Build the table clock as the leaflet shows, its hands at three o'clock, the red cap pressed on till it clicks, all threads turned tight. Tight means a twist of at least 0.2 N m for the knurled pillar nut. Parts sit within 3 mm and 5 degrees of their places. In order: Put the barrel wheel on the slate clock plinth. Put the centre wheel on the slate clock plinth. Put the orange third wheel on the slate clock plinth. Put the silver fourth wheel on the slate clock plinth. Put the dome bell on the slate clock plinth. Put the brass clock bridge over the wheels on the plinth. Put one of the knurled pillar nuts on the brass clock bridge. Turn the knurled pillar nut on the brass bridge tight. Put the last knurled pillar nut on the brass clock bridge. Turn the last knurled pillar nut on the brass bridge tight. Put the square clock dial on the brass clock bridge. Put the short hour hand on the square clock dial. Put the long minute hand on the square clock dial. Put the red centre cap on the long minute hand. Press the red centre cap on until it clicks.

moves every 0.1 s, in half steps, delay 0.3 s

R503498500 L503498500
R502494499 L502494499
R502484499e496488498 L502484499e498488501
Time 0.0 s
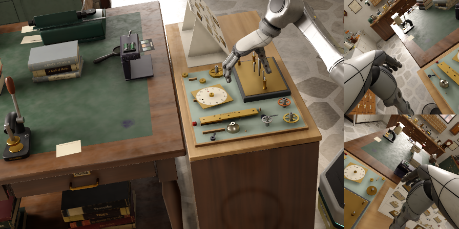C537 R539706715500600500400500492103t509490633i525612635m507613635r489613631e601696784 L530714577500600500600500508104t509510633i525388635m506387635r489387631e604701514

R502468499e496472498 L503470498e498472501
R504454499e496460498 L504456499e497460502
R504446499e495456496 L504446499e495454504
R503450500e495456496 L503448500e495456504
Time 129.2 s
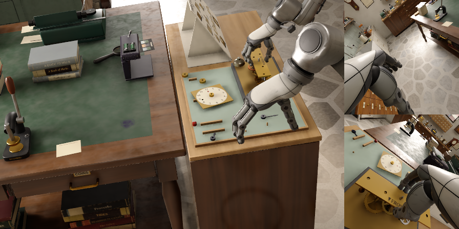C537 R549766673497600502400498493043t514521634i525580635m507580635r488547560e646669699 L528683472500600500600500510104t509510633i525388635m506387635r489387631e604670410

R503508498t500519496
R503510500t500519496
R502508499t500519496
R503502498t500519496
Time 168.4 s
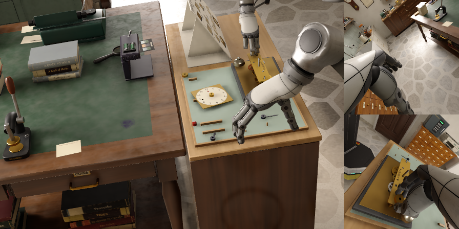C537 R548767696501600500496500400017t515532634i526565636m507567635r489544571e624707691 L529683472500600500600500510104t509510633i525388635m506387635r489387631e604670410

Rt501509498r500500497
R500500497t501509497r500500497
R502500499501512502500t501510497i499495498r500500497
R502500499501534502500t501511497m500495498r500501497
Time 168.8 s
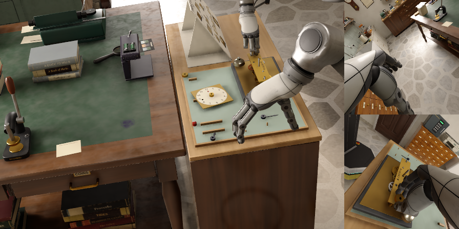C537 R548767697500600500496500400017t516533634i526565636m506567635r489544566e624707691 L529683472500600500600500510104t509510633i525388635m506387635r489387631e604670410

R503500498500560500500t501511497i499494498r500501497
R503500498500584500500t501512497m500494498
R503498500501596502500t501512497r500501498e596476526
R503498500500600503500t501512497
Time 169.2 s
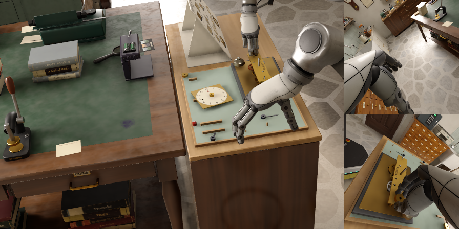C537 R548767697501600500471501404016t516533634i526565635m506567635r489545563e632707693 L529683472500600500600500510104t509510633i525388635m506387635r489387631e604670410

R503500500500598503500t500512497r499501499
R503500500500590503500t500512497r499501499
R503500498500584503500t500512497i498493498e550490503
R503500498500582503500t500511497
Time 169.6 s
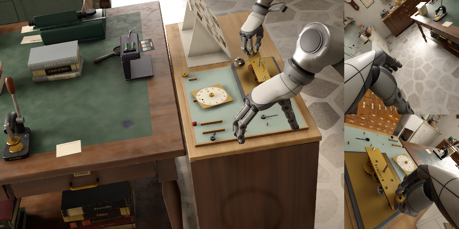C537 R547767697502600500414502449016t516534634i526565636m507567635r489546561e651699698 L529683472500600500600500510104t509510633i525388635m506387635r489387631e604670410

R502500499501584502500t500511497e528574484
R503500498501590502500t500511497
R502500499501596502500t500511497
R502500499503600500500t500511497
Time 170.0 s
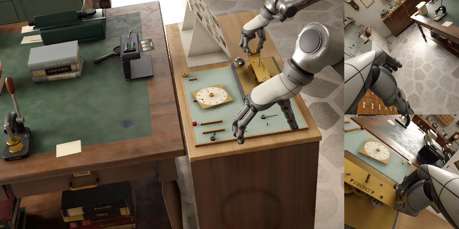C537 R547767696501600499401501510016t516534634i526565636m507567636r488546560e660704698 L529683472500600500600500510104t509510633i525388635m506387635r489387631e604670410

R502498499503602500500t500511497
R502498499503588500500t500511497
R503498498502568499500t500510497i499494498m500494498
R504498499502542499500t500505499i500497499m500498499
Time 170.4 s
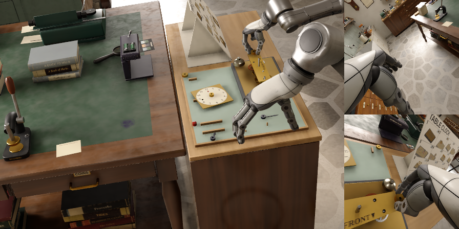C537 R547767696500600499434501575016t516534634i526565636m507567636r488546560e653723691 L529683472500600500600500510104t509510633i525388635m506387635r489387631e604670411

R504496499502518499500t500499500i500501500m500501500
hold
R503496500502500499500i499501500
R502496499502484499500t500499500m500501500
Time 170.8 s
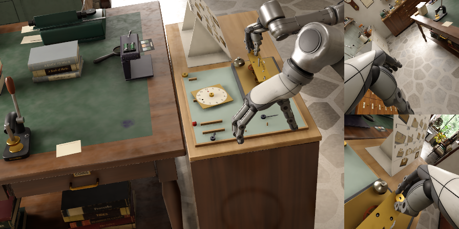C537 R547767696499600499463500593018t516533634i526566636m507568636r488546560e646729687 L528683472500600500600500510104t509510633i525388635m506387635r489387631e604670410

R502496499500460500500t500498500i500502500m500502500
R504498499500434500500t499495500i500507500m500505500r500499502e551452529
R504498499500412500500t499492500i500510500m500507500r500499505
R504496499498402501500t499495500i500507500r501497507
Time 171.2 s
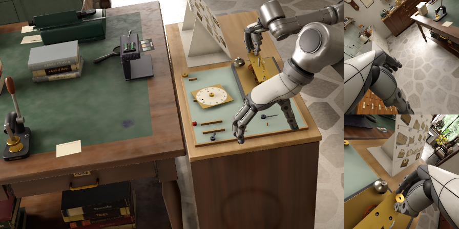C537 R547767696500600500450500586021t515531634i526568636m507570636r488546560e649727688 L528683472500600500600500510104t509510633i525388635m506387635r489387631e604670410

R503494500498400501500t500498500r501498507
R502496499498404501500r500499506
R500496500497408502500r500500504
R501494502497414502500e470412517
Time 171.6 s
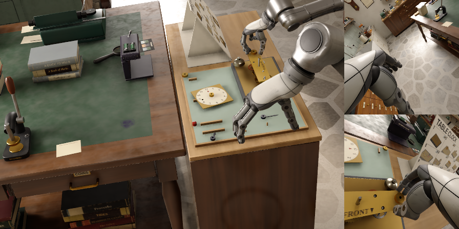C537 R548767696502600501406502533035t514525634i526577636m507576636r489543567e660711696 L529683472500600500600500510104t509510633i525388635m506387635r489387631e604670410

R501494502498418504500
R500494500498418501500
R502494499498412501500
R500494497497404500500
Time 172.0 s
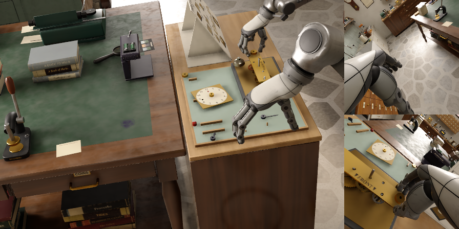C537 R548768697501600501405501467035t514525634i526577636m507576636r489543571e655694699 L528683472500600500600500510104t509510633i525388635m506387635r489387631e604670410

R499494496497400500500
R501494494499400498500
R501496494499416498500
R499494496499436498500
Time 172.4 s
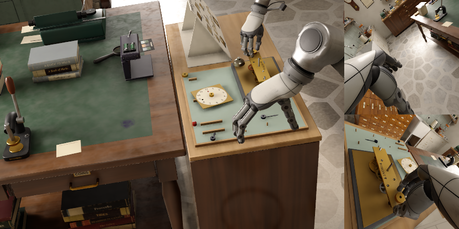C537 R548767697499600501449500414035t514525634i526577636m507576636r489543571e640703696 L529683473500600500600500510104t509510633i525388635m506387635r489387631e604670410

R503494498500464497500
R503496498500488497500
hold
hold
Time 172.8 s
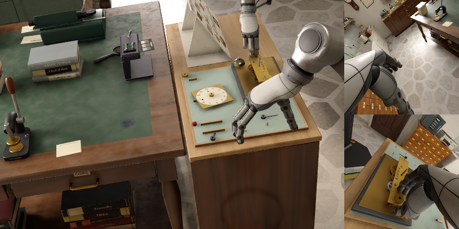C537 R547767697500600500495500400035t514525634i526577636m507576636r489543571e625706692 L528683472500600500600500510104t509510633i525388635m506387635r489387631e604670410

Rt500502500i500496500m500498500
Rt501506500i500493500m500494500
R503498498i500493500
Rt501505500i500493500m500494500
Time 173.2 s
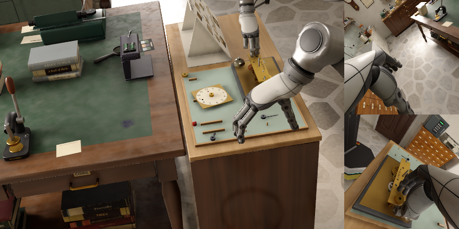C537 R547767697500600500496500400034t514525634i526576636m507576636r489543571e624706691 L529683472500600500600500510104t509510633i525388635m506387635r489387631e604670410

R503498498501500502500t501504500i500493499m500494499
Rt501504500i500493499m500494499
Rt500500499i500498500m500494500
Rt500503499i499498499m500499499
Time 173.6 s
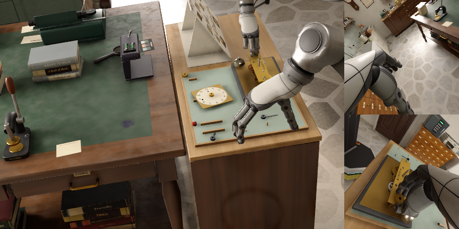C537 R547767697500600500496500400020t515531635i526567636m507568636r489543571e625706691 L529683472500600500600500510104t509510633i525388635m506387635r489387631e604670410

Rt501508498i499496498m500498498r500500499
Rt501512497i499494498m500497498r500500497
Rt501509498i499495499m500497499
Rt501508498r500500497
Rt500508498i499494498r500500497
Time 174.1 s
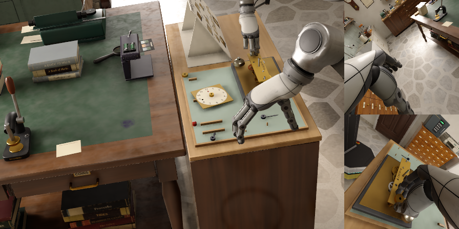C537 R547767697500600500496500400017t516532634i526566635m507566635r489544570e625706691 L528683472500600500600500510104t509510633i525388635m506387635r489387631e604670410

R503498498t501508498r500500497
R503500498500502500500
R503498498500520500500t501508498r500501497
R503498498500544500500t501509498
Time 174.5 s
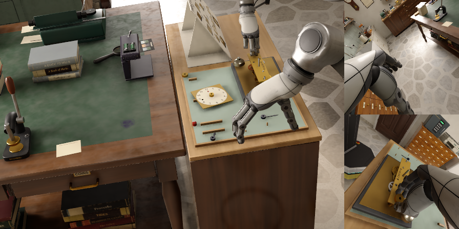C537 R547767696500600500496500400017t516532634i526566636m507566635r489544566e625706691 L529683472500600500600500510104t509510633i525388635m506387635r489387631e604670410

R504500499500572500500t501511498m500496499r500501497
R504498499500592500500t501512497i498494498m500496498r500501498e592476527
R504498499501600502500t501512497r500501498
R504500499500600503500t501511497i498493498m500495498r500501499
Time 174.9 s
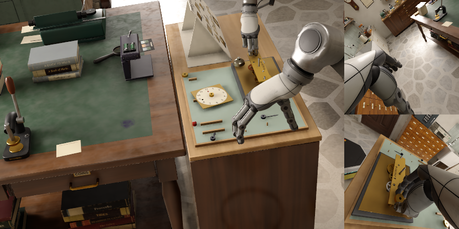C537 R547768696501600500465501406017t516532634i526565635m507566635r489545563e634705694 L528683472500600500600500510104t509510633i525388635m506387635r489387631e604670410

R504498499500592503500t501510497i499492498r500501499
R504500499500582503500t500510497e544454509
R504500495500578503500t500510498m499494498e546520498
R504500495500580503500t500510498e548590484
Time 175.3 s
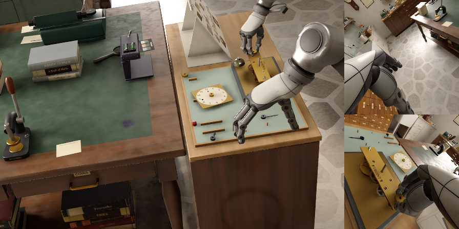C537 R547767697502600501411502454017t516534634i526567636m507567635r489546561e652694699 L529683472500600500600500510104t509510633i525388635m506387635r489387631e604670410

R503500498501588504500t501511497
R503500498501594502500t501511497
R502500496503598500500t500510497m500495498
R502500496503602500500t500510497
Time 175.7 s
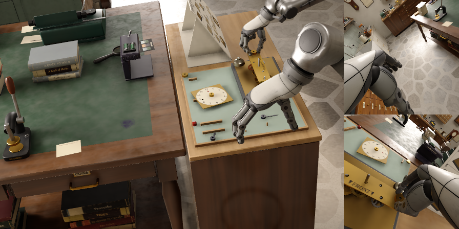C537 R548767697501600499401501515016t516533634i527566636m506566635r489546560e660706697 L529683472500600500600500510104t509510633i525388635m506387635r489387631e604670410

R502498499503598500500t500510497
R500498497502582499500t500510497
R502498496502562499500t500508498i498494498m500496498e441524481
R503498498502534499500t500503499i500498499m500499499
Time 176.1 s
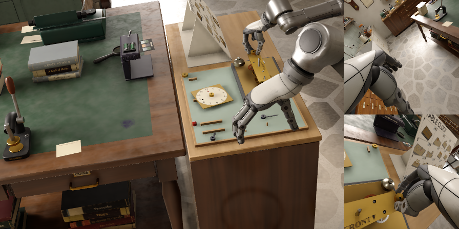C537 R548767697500600499438500578016t516533634i527566636m507566635r489546560e653725690 L528683472500600500600500510104t509510633i525388635m506387635r489387631e604670410

R503496498t500499500i500501500m500501500
hold
R502496499500496500500i500501500m500501500
R502496499500478500500t500499500i500501500m500501500
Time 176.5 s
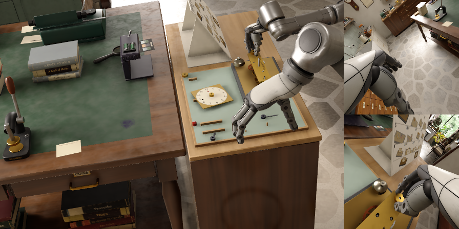C537 R548767696500600500463500593018t516532634i527567636m507567635r489546560e646728687 L528683472500600500600500510104t509510633i525388635m506387635r489387631e604670410

R502496499500454500500t500497500i500503500m500503500
R504496499500428500500t499494500i500508500m500507500r500499503
R504498499500408500500t499494500i499508500m500508500r500498506e562434534
R504496499498400501500r500497507
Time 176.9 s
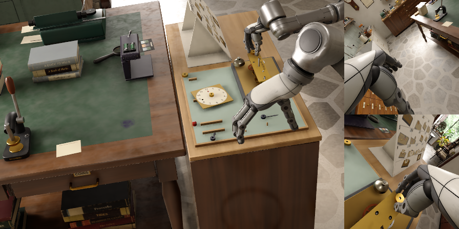C537 R547767696500600500447500585022t515531634i527569636m507569635r489546560e649725689 L528683472500600500600500510104t509510633i525388635m506387635r489387631e604670410

R502496499497400502500t500499500i499501499m500502500r500499506
R502496499498406504500r500500505
R502496499500414503500r500500503
R501494502498420501500e465420513
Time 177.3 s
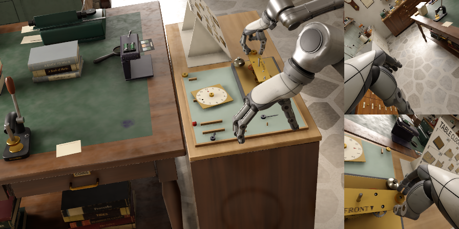C537 R548768696502600500404502527035t514525634i526577636m507576635r489543568e660708696 L529683472500600500600500510104t509510633i525388635m506387635r489387631e604670410

R502494503498422501500r500500501
R501492502498422501500
R500494500497414500500
R500494497497404500500
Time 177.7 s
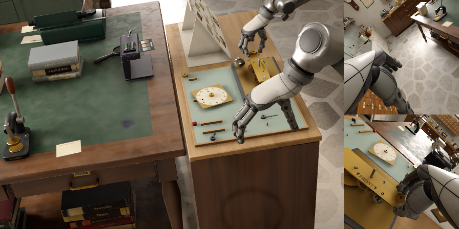C537 R548768697501600501406501465034t514525634i525576635m507576635r489544571e654692699 L528683472500600500600500510104t509510633i525388635m506387635r489387631e604670410

R500496493497400500500
R501496494499402498500
R501494494500418497500
R502494496500438497500
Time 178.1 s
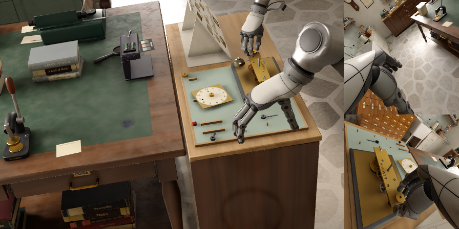C537 R548768697499600500451500413034t514525634i525576635m507576635r489544571e640703696 L529683473500600500600500510104t509510633i525388635m506387635r489387631e604670410

R503496498500466497500
R503496498
hold
hold
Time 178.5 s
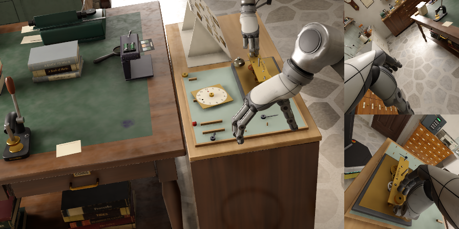C537 R547767696499600500495500400034t514525634i525576635m507576635r489544571e625706692 L528683472500600500600500510104t509510633i525388635m506387635r489387631e604670410

Rt500502500m500498500
Rt501505500i500496500m500495500
R503500498
Rt501505500m500495500
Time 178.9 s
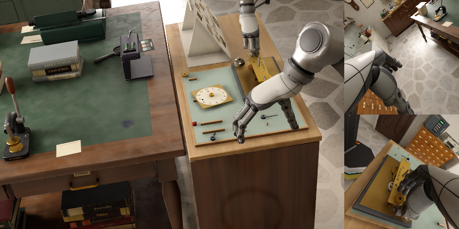C537 R547767697500600500496500400034t514526634i525576635m507576635r489544571e625706691 L529683472500600500600500510104t509510633i525388635m506387635r489387631e604670410

Rt501504500i500496500m500495500
Rt501504500m500495500
Rt500499500i500496500m500495500
Ri500496501m500500499
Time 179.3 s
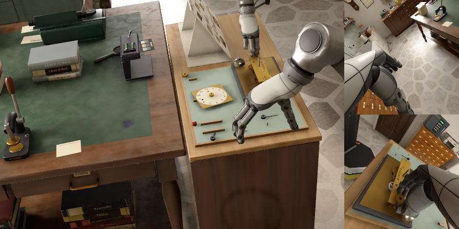C537 R548767696500600500496500400022t515531634i525571635m507569635r489544571e625706691 L529683472500600500600500510104t509510633i525388635m506387635r489387631e604670410

hold
Ri500495500m500501500
Ri500493499
Rt500502500i500497499
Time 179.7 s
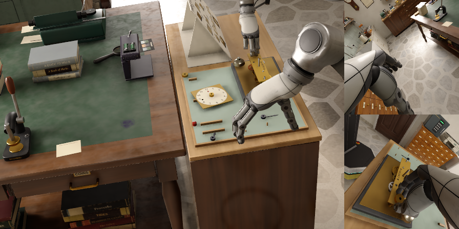C537 R548767696500600500496500400020t515530634i526567636m507568635r489544571e625706691 L529683472500600500600500510104t509510633i525388635m506387635r489387631e604670410

Rt501506499i499496499m500498499r500500499
Rr500500497
Rt500506499i499495499m500497499
Rt500506499i499495498r500500497
Rt500507498i499494498m500497499r500500497
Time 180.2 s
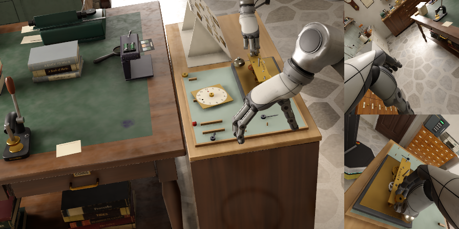C537 R548767696500600500496500400018t516532634i526565636m507568635r489544570e625706691 L529683472500600500600500510104t509510633i525388635m506387635r489387631e604670410

R502498499t500508498m500496499r500500497
R502498499500502500500t500508498r500500497
R503498498500522500500t500508498r500501497
R503498498500548500500t500508498r500501497
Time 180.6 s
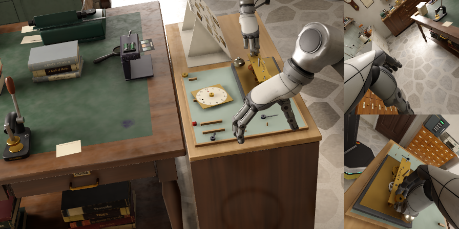C537 R548768696500600500496500400017t516533634i526564636m507567635r489544566e625706691 L529683472500600500600500510104t509510633i525388635m506387635r489387631e604670410

R503498500501574502500t500508498i499494498
R503498500501592502500t500509498m500496498r500501498e595474527
R504498499500600503500t500510497i498493497r500501498
R503498500500600503500t500510497i498492497m500495498
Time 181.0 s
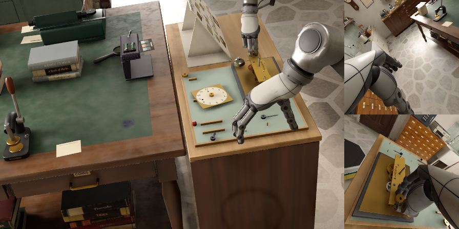C537 R548768696501600501463501407016t516533634i526564636m507567635r489545563e635705695 L528683472500600500600500510104t509510633i525388635m506387635r489387631e604670410

R503498500500590503500t500510497r500501499
R504498499500580503500t500509498e539452509
R504500495500578503500t500509498e543524498
R502500496500582503500t500509498e546592485
